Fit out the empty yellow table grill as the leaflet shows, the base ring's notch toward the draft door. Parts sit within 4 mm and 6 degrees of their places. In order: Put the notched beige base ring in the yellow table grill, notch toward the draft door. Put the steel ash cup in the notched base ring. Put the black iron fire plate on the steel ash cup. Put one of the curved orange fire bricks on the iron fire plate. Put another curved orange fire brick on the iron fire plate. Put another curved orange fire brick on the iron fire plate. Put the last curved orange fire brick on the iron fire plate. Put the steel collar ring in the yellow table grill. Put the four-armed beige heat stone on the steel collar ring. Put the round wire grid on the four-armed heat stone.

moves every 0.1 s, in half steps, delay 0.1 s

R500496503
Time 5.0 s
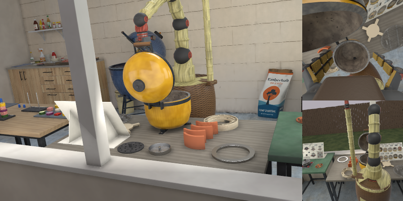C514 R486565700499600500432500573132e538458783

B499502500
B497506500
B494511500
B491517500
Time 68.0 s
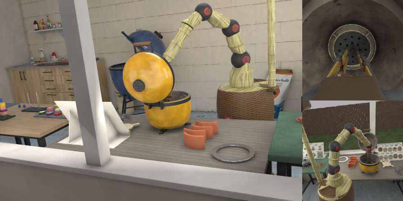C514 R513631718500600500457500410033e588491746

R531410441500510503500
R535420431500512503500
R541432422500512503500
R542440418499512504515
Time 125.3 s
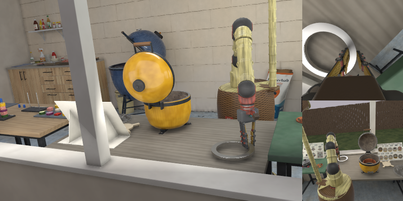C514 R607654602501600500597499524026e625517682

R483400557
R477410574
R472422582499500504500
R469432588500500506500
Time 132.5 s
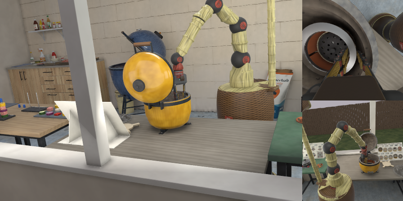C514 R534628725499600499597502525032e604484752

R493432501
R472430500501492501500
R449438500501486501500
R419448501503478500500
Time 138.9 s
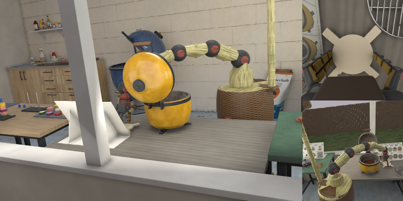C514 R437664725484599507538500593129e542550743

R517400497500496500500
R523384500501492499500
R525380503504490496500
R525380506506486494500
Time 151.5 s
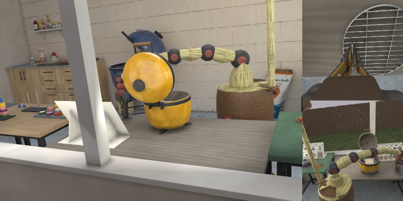C514 R434660777501600500410501544004e535561773

R506432497
R511408494
R525396486
R540396475
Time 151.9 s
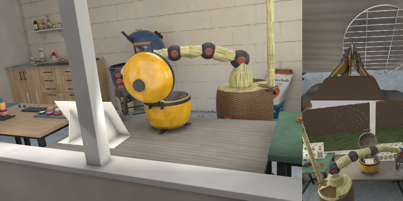C514 R436647776501600499410501544004e538548772

R555402465500502500500
R562406460
R568412458499502499500
R569416456500500497500
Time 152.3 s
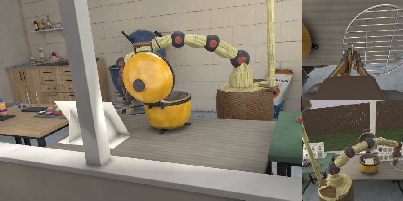C514 R447628769501600499411502545004e548525768

R572420453500500497500
R574424452499500499500
R578426450
R581430450500502500500
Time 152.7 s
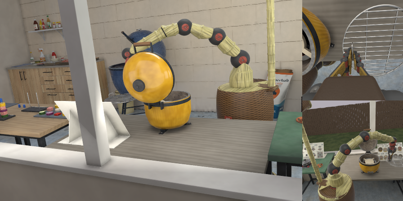C514 R461613759503600498411504545004e561508764

R582436446
R583442445
R588450443500498500500
R589454442
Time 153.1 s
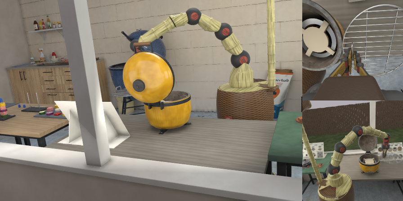C514 R476603749504600498411504546004e572497760

R592458442
R592462442501498501500
R593466441
R593470441501498501500
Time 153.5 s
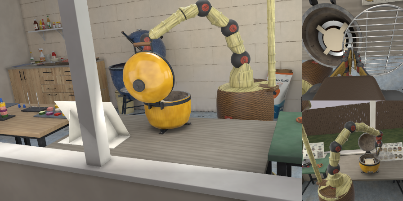C514 R497594736503600499411504545004e592484756

R593472441
R593476441500498503500
R595480439501498504500
R595486439
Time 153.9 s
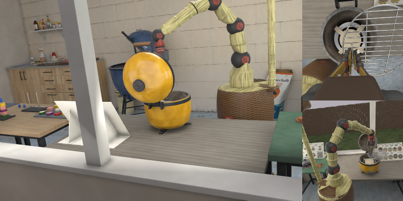C514 R516590724502600499410502544004e608478754

R589500442501498501500
R578520450501496501500
R554544466
R530560482
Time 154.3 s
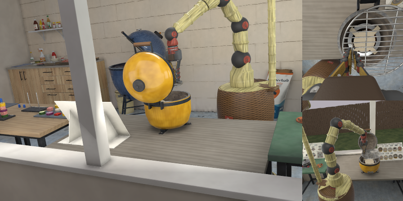C514 R533593712501600500409501542004e616476753

R511556494
R504542501
R501518504
hold
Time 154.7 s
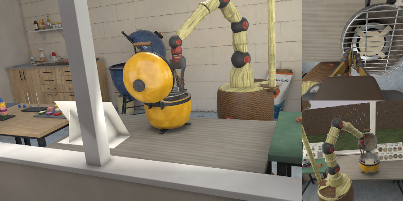C514 R535603711502600500409502542004e613478751

hold
R501494501501500504500
hold
R500494500501500504500
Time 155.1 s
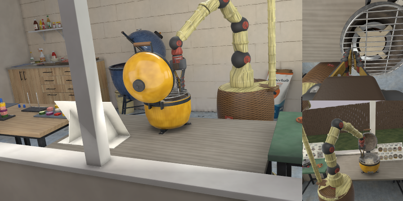C514 R535604711501600500409501542004e613478751

R501494501
hold
hold
hold
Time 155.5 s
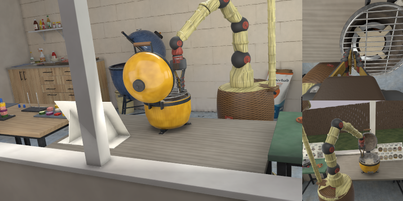C514 R535604711501600500409501542004e613478751

R499494501
R497496503
hold
hold
hold
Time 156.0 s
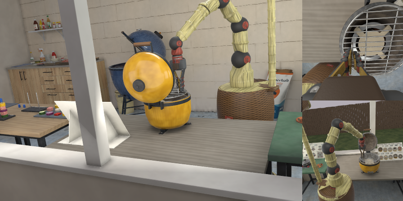C514 R535604711501600500409501542004e613478751

hold
R501500501
R501504501
R501506501500502503500
R501504501
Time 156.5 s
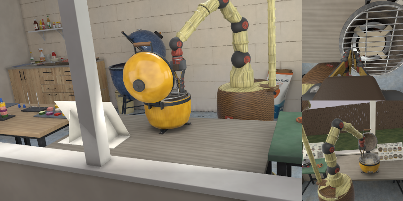C514 R535606711501600500410501543004e612479751

R500506503
R500506503
R501506501
R501504501
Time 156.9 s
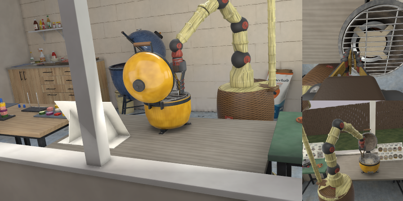C514 R534608711501600500410501543004e611479750

R501504501
R501504501
R501506501
R501506501
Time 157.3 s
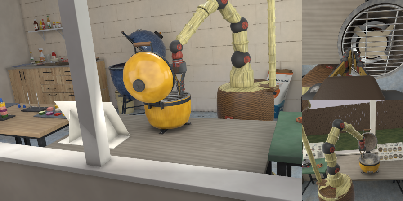C514 R534611711501600500410501543004e610480750

R503506503
R503506503
R501506501
R501506501
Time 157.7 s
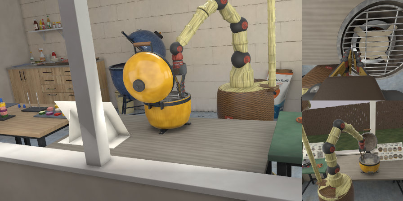C514 R535613711501600500410501543004e609481749

R501504501
R501502501
R501494501
hold
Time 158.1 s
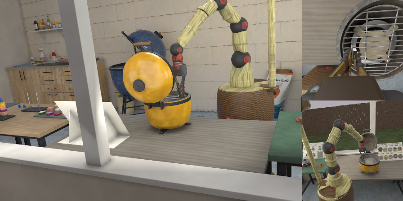C514 R535614711501600500410501543004e609481749

hold
hold
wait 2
R501496501500500500511
hold
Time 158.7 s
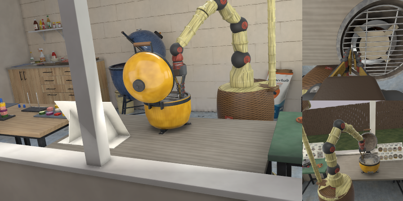C514 R535614711501600500410501543004e608481749

hold
hold
hold
hold
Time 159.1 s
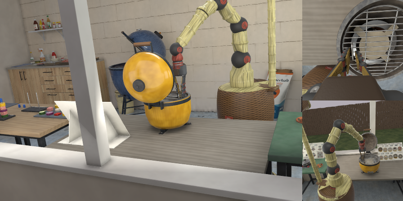C514 R535614711501600500410501543017e609481749

R501492501
R501480501
R501462501500500500540
R501444501500500500540
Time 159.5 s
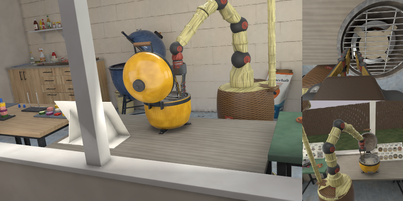C514 R535610711501600500410501543017e610480750

R504432507500500500540
R510422518500500500540
R516422533500500500540
R521428544500500500535
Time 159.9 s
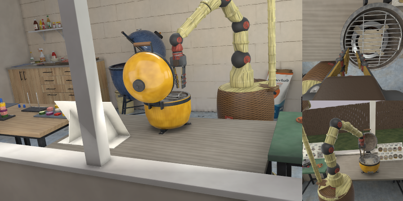C514 R536595715500600500410500543033e619475755

R523442545
R518460538
R511476525
R506490511
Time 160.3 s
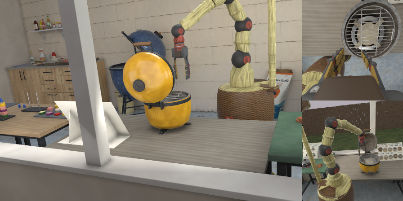C514 R540586722500600499410500543060e627473759

hold
R501498501
hold
R503496503
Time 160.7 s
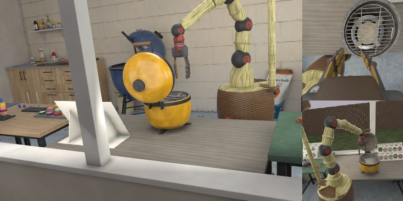C514 R540586722500600500410500543060e627473759

hold
hold
hold
hold
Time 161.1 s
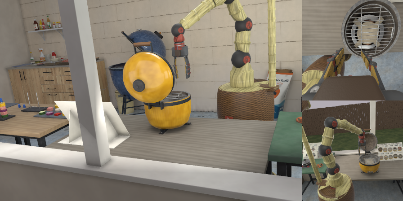C514 R540586723500600500410500543060e627473760

hold
hold
hold
hold
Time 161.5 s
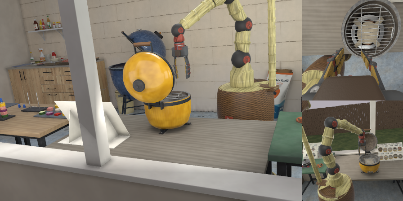C514 R540586723501600500410501543060e627473759

done
